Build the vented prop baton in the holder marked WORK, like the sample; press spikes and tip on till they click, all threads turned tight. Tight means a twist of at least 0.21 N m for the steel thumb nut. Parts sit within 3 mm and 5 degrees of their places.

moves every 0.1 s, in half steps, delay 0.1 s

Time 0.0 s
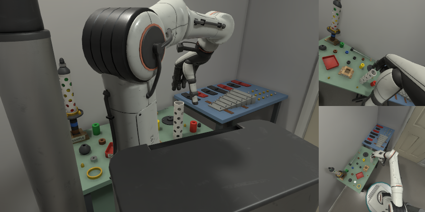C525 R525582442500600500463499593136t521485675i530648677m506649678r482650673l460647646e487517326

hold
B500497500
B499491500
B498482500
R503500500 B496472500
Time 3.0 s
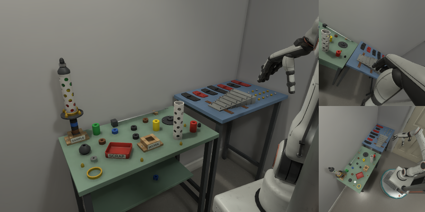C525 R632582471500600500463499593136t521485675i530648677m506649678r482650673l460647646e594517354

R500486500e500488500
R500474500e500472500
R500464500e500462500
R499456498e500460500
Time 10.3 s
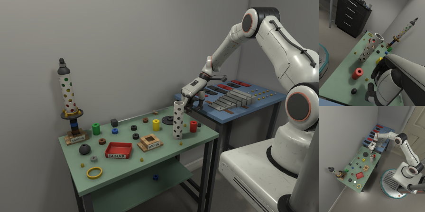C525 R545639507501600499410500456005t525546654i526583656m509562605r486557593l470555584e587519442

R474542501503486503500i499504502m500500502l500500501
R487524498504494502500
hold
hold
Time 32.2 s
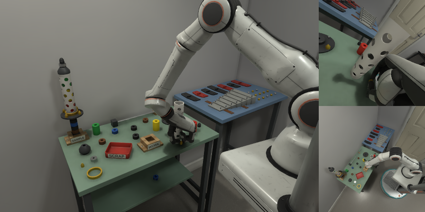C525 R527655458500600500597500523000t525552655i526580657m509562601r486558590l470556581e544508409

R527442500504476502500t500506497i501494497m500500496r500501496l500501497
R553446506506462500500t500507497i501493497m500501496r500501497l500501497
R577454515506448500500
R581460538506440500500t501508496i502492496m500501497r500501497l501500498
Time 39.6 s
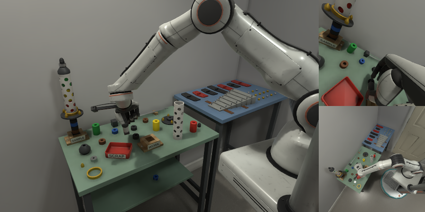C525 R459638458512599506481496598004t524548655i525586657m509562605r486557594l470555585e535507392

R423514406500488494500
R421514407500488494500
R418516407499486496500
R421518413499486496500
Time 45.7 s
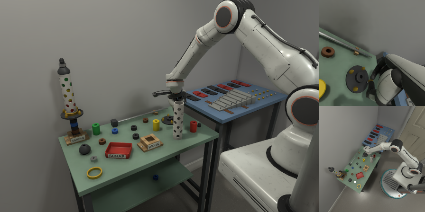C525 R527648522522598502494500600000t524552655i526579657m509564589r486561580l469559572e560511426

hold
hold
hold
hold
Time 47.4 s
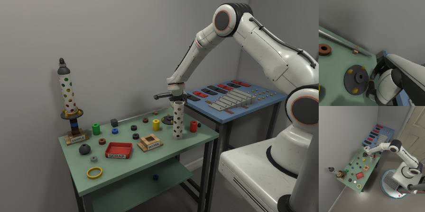C525 R528651523522598505495496600000t525552655i527579657m509564589r486561580l469559572e560513428

R502510496
R502510499
R503512500
R502516499i500483489
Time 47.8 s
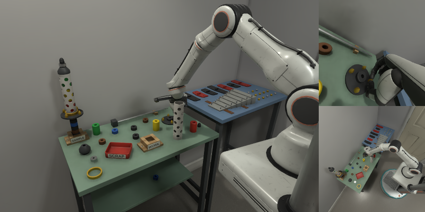C525 R528653523521597508495493600000t526553655i529580658m509564589r486561580l469559572e559514428

R502516499
R503514497
R506518498500500500500
R506522498
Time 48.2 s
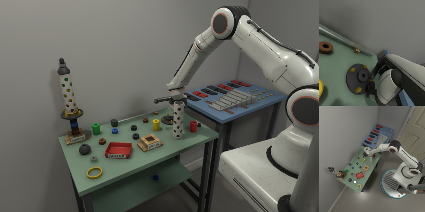C525 R527655523521598508495493600000t523553654i528580657m509564589r486561580l469559572e559516429

R505526496t504517492
R505528496
hold
R500500500500500500500
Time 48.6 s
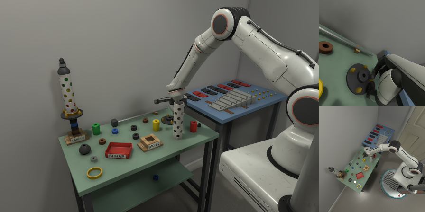C525 R527655524520598509495492600000t523552653i528579656m509564589r486561580l469559572e558516429

hold
hold
hold
hold
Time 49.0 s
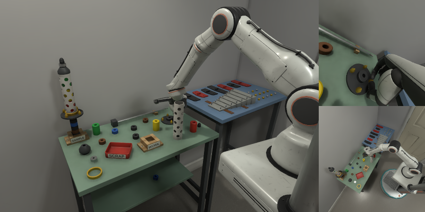C525 R527655524520598509495492600000t523552654i528579657m509564589r486561580l469559572e559516429

hold
Rt503516493i501484491
R504498499t501507497i500493496
R504496499t501500500i501500500
R503492500t501499500i501501500
R502492499t501498500i501502500
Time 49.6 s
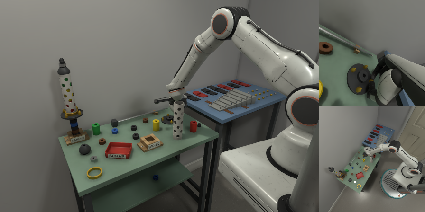C525 R527655524520598509495492600000t522552654i526579657m509564589r486561580l469559572e559516429

Rt500497500i501503500
Rt500495500i500506500m500499503r500499502l500499502
Rt501497500i499505500m500499508l501497504
Rm500499508r500497509l502496506
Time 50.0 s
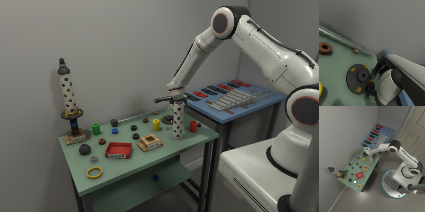C525 R527654524520598509495492600003t523549655i527583657m509563589r486561580l468559573e559515428

Ri498501499m499500509r500498506l501498507
R502488499t501500500m499500508
R502474499m500499507r500500503l500500503
R499460498l501500503
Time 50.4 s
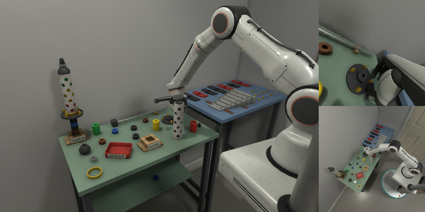C525 R527653524520598509495492600006t524547654i525586656m509562601r486558588l469556580e559515428

R496452495i500499500m500500503r500500503
R493456495r500500503l501500503
R496466495r500500503
R500482497
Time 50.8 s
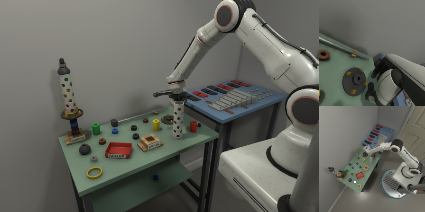C525 R526644523520598509495492600006t524547654i525587657m509561605r486558591l470555584e560509425

Rr500499502
R502498499
hold
hold
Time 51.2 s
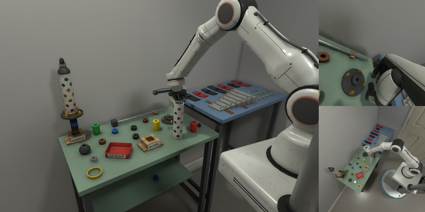C525 R526642523520598509495492600006t524547654i525586657m509562605r486557594l470555585e561508424

Rt500498503i499503504m500500502
Rt500486514i497518516m499503521r499499508l500499502
Rt500466522i497540521m497527554r498504540l502494522
Rt499449518i504549516m496560567r495547574l498520559
Rt499453507i505540504m497573548r496588567l491567565
Rt497470499i506521498m500555519r498586536l488589538
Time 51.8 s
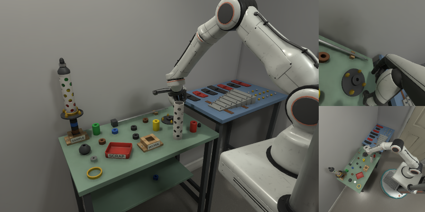C525 R526642523520598509495492600070t524515676i523626679m506585659r484562637l472551612e561508424

Ri504509497m501528501l491572503
Ri503504499m501517500r501517498l499529493
Rl501509496
R492498499498498501500t500506501i500490501m500491500r500495499l501495503
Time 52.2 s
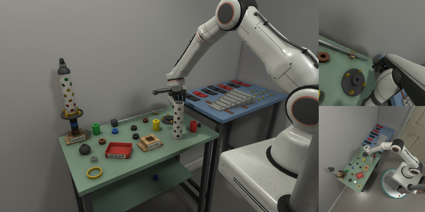C525 R526642523520598509495492600136t521485675i530648677m506643678r482647673l460642648e561508424

R475496498497492503500t500512502i500484502m500488500r500489500l500491504
R449492497495484507500t500515501i500486501m500489500r500488500l500491504
R422490493492478509500t500512500i500489500m500492500r500488500l500494503
R401488493489474512500t500509500i500490500m500488500r500488500l500493503
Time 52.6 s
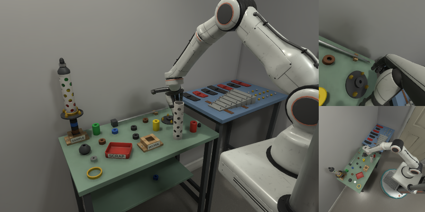C525 R520642523517598507489494599118t521496677i530634678m506636678r482639673l461635652e560508424

R388488497489472515500t500510500i500490500m500488500r500488500l500489503
R390488498492472515500t500511500i500489500m500488500r500488500l500490502
R395488499493474517500t500510500i500489500m500488500r500488500l500488500
R400488495493476517500t500509500i500489500m500488500r500488500l500490499
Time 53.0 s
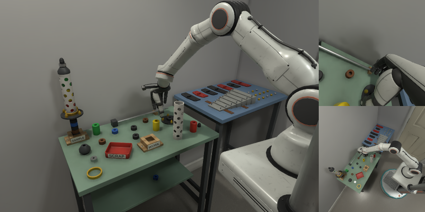C525 R496640521508600502469500595092t521509677i530622678m506622678r483624673l461623656e556513424

R400486489496474517500t500509500i500488500m500488500r500488500l500490499
R402490485496476517500t500510500i500488500m500488500r500488500l500489500
R416502489498480515500t500510500i500487500m500488500r500488500l500487500
R438514496498486513500t500510500i500487500m500488500r500488500l500487500
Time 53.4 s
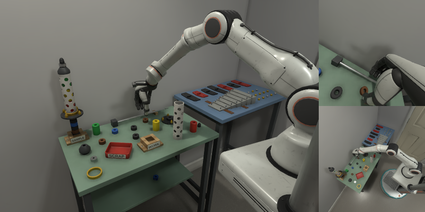C525 R473638519498600498452500588065t521520677i530607678m506607678r483608673l461610655e551519425

R463520500498492510500t500511500i500487500m500488500r500488500l500488500
R483518502500496506500t500511500i500493500m500494500r500489500l500495500
Rt500511500i500495500m500495500r500495500l500496500
Rt500501499i500497499m500499499r500497500
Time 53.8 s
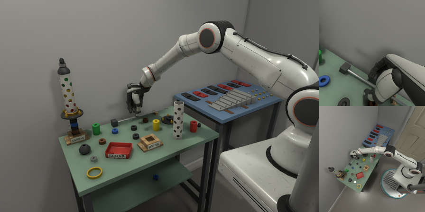C525 R463642519493600497445499584038t521533677i530592678m506593678r483593673l461595655e548527427

Rt501507498i500494498m500495499r500499500
R503498500t500504500i500499500m500498500
Rt500504500
Rt499502501
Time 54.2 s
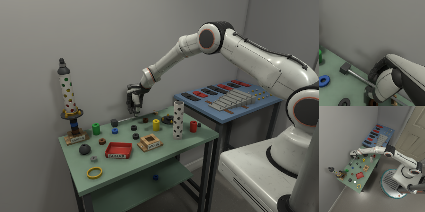C525 R463642519492600497445498584026t522541676i530587677m506589677r483590673l460593655e548527427

Rt500505499i500497499m500498500
Rt501513497i500493498m500496499
Rt500501500i500501500m499500500
Rm500502500
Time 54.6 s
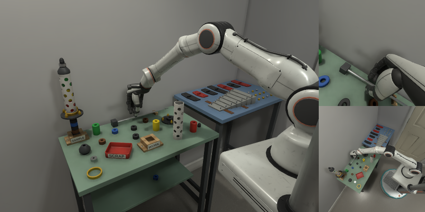C525 R463642519492600497445498584019t522547676i530586677m506588678r483590673l460593655e548527427

hold
Rm500501500
hold
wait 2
R497506503
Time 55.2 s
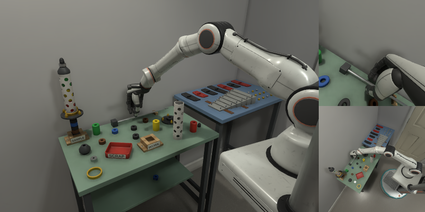C525 R463642519492600497445498584024t521544676i530589678m506590678r483590673l460593655e548527427

R491516508
R489528509
R489528509
R491526508
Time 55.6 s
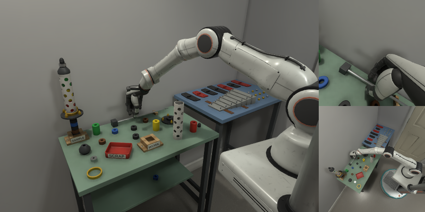C525 R461646520492600497446498584022t521544676i530589678m506585677r483590673l460593655e547531429

R494520505497500500500t500502500i500497500m500502502r500497500l500497500
R497514505t500504500i500495500m500504502r500495500l500495500
R500510506t500504500i500495500r500495500
Rt500504500i500495500r500495500l501495500
